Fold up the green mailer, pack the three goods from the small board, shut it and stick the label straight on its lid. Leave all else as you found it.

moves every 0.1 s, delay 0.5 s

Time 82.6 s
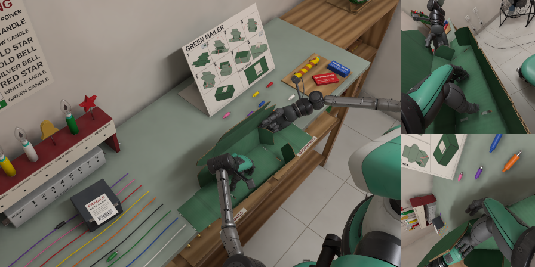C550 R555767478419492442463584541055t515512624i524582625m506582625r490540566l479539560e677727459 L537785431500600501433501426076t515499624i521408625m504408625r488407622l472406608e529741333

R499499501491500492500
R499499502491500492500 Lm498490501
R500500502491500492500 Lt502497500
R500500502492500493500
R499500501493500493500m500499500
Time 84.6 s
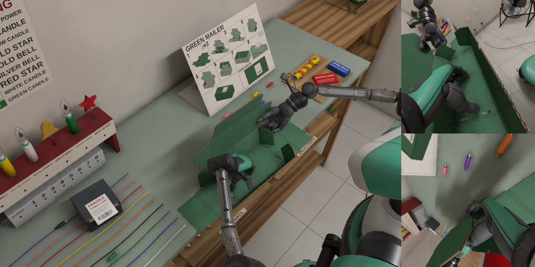C550 R553765476417497444486598515057t514511624i524582625m506584625r490540566l479539560e671722464 L537785431500600501433501426076t515499625i521408625m504408625r488407622l472406608e529741333

R500501501493500494500t502501499i500499500m500496499 Lt502498500
R500501501493500494500t501507499i500496500m500495499r500500498l500500499
R501500501493500493500t501514499i499493500m499492499r500500497l500500497 Lm498489501
R501500501493500494500t501515499
R501501501495500496500t502509499i500498500m498493499r500500497l501500497
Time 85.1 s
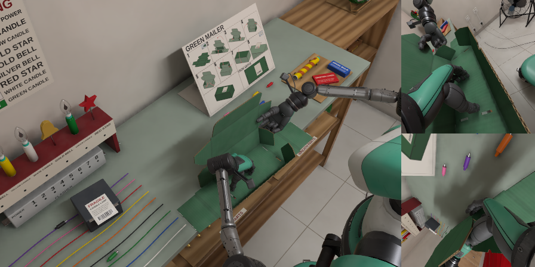C550 R553765476417498444488598513057t515511625i524582625m506583625r490540566l479539560e671722464 L537785431500600501433501426076t515499625i521408625m504408625r488407622l472406608e529741333

Rt502502500i500502500m498494499r500500497l501501497
Rt502498500i501504500m498496499
Rt502496500r500501498
Rt502496500i500503500m498497499l499501499
R500501501498500498500t502496500r499501500l500500501
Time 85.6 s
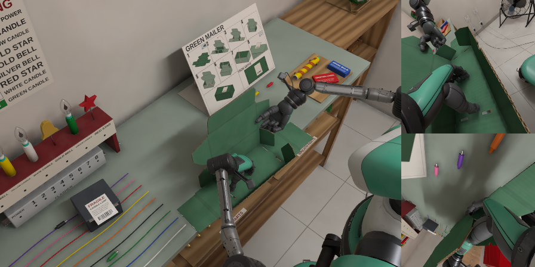C550 R553765476417499444497600503045t513520624i523576625m508584625r490540563l479539557e669723464 L537785431500600501433501426076t515499624i521408625m504408625r488407622l472406608e529741333

R499501501496500496500t503496501i500502500m498498500r499500502
R499502501495500495500l500499502
R499502501494500495500r500500502l500499502 Lm497489501
R500502500495500495500r500500502
Rl501500502
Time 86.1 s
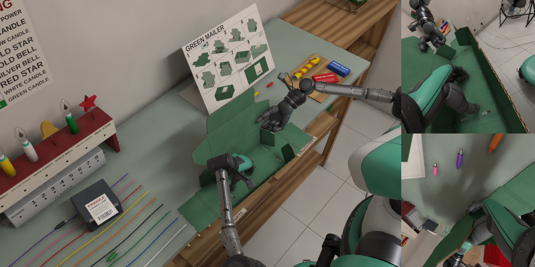C550 R553765476417499444497600503050t512517624i524580625m508584625r491541560l479540554e669723464 L537785431500600501433501426076t515499624i521408625m504408625r488407622l472406608e529741333

Rt503499500
R500501500r500500501
hold
R500501500497500498500
R499501501495500496500
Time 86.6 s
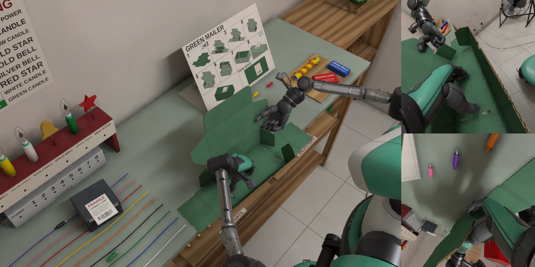C550 R553765476417501445503600497054t512513624i524581625m509584625r490540563l478539557e667725464 L537785431500600501433501426076t515499624i521408625m504408625r488407622l472406608e529741333

R499502501493500494500
R499502501491500493500r500500501
R499501500491500493500
R499501500494500495500
Lt502497501
R499501499498500498500
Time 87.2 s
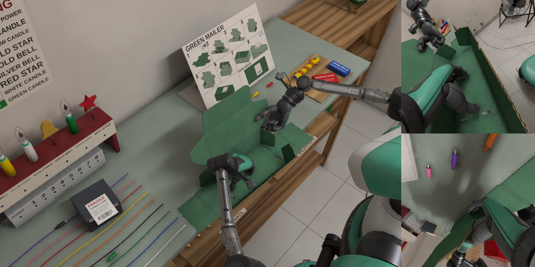C550 R552765476417501445506600494054t513513624i524581625m509584625r490540564l479539558e666725465 L537785431500600501432501426076t515499624i521408625m504408625r488407622l472406608e529741333

hold
hold
R499501500496500497500 Lm497492501
R499501500494500496500 Lt502496500
R498501501493500494500 Lm498493501
R498501501492500494500
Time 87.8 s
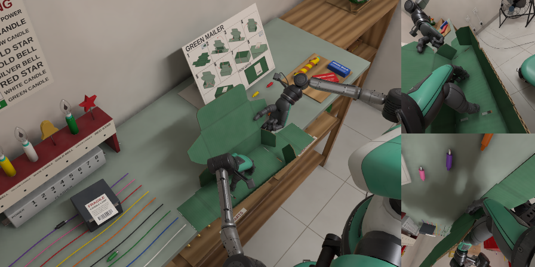C550 R552766477417503445512598486055t513513624i524581625m509584625r490540565l479539558e663728465 L537785431500600501433501426078t515499625i521408625m504406625r488407622l472406608e529741333

R498502501492501493500 Lm498494502
R498501500492501494500 Lm498495502
R498501501492501494500 Lm497496502
R498501501492500494500 Lt502495501m497496502
R498501500493500494500 Lm497497502
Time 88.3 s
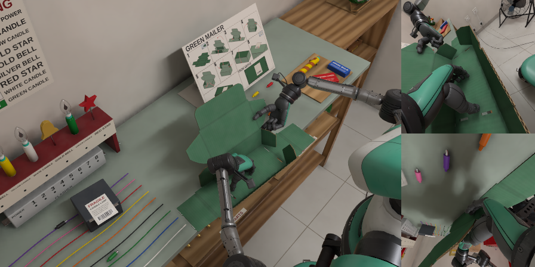C550 R552766478417504444518596480055t513513624i524581625m509585625r490540565l479539558e660729465 L537785431500600501432501426078t515499624i521408625m504405625r488407622l472406608e529741333

hold
Lm497498502
Lt502494501m496498502
hold
R499499499499500500500 Lt502493501m496499502
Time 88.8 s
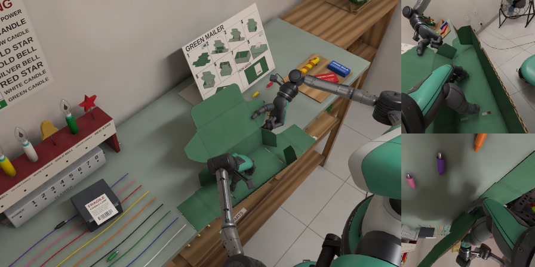C550 R552767478417505445524593472055t513513624i524581625m510585625r490540565l479539558e657731465 L537785431500600502432501427078t515500624i521408625m505405625r488407622l472406608e529741333

R500499498503501503500
R502499497507501506500
R503499496509502507500 Lm496500502
R503500496509502508500
R502501497509501508500 Lt503493501m496501501
R502501497510501508500
R502501497510501508500 Lt503492501m496502501
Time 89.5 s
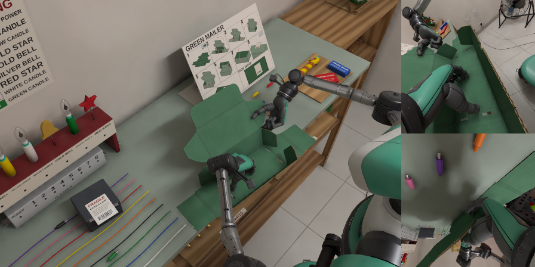C550 R552767478417505445524593473056t513513624i524581625m509585625r490540565l479539558e657731465 L537785431500600502432501427078t515500624i521408625m505405625r488407622l472406608e529741333

R502501497510500509500
R501502498510500509500 Lm496502502
R501502498511500509500e510482500 Lm497503502
R500502498511500509500
R500501499511500509500 Lt504491501m497504502
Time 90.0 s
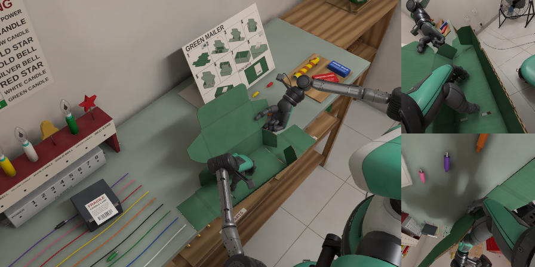C550 R554766477414502448507599492056t514511624i524581625m507583625r490540565l479539558e668723464 L538785431500600501432501427078t514500624i521408625m504406625r488407622l472406608e529741333

R501502499511500508500t500499500i500501500m500501500r500500501l500500501
R501501499510500508500
Lm497505502
hold
R498502502500500500500 Lt505491501
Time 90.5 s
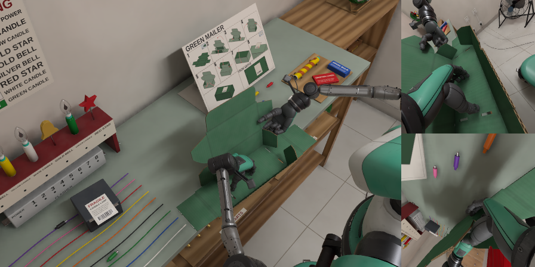C550 R555766475415498448491599511054t515512624i524581625m506582625r490540565l479539558e673715464 L538785431500600501432501427078t514500624i521408625m504406625r488407622l472406608e529741333

Lm497506501
Lt505490501
R499501502
R504501507t500494500i500506500m500506500 Lm498506501
R513501514t500488500i500512500m500512500e497474504
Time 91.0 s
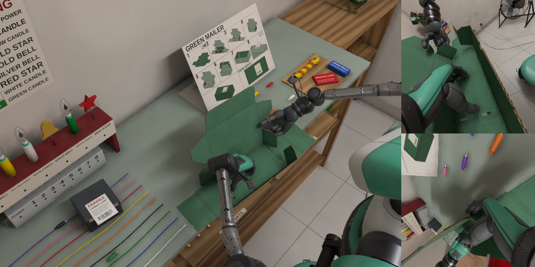C550 R556766474415496448482596522056t515512624i524582625m506583625r490540566l479539559e674710464 L538785431500600502432501427078t514500624i521408625m504406625r488407622l472406608e529741333

R518502519501499500500t500483500i500516500m500517500e498472503 Lm499506502
R519502519504498501500t500482499i500514500m500517500e502484499 Lt504489501e502502499
R518503516506497502500t500487498i500510500m500513500e506497497 Lm499507502e500503499
R515504513510495503500e508502497
R513506509514493504500i500504499e507503497
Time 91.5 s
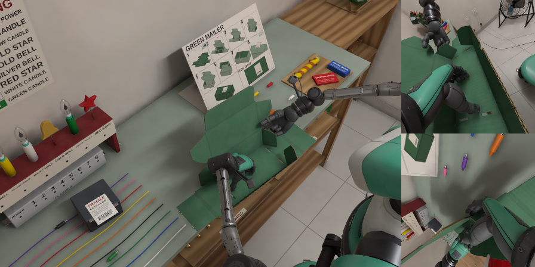C550 R556766475415496448482596522058t515511624i524583625m506584625r490540566l479539559e674709465 L538785431500600501432501427078t515500624i521408625m503407625r488407622l472406608e529741333

R510507505517492505500e507503497
R509508502517491505500e506503498
R507507500517491505500e504502498
R506507500517491505500e504502497 Lm499507501
R505508499517491505500e504504498 Lt503489500m499507501
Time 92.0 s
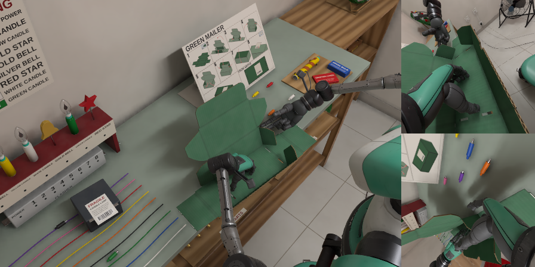C550 R566767483418499443477592531096t515489623i524604625m506606626r490540566l479539559e676702464 L537785431500600502432501427078t515500625i521408625m503407625r488407622l472406608e529740333

R505508499517491504500e505505497 Le502505499
R505507499517491504500e506505496 Le503505499
R505506499518491505500e505503496 Lt503488501
R505507497517491505500e506504497 Lm500508501e503504499
R505508497517491505500e505504496
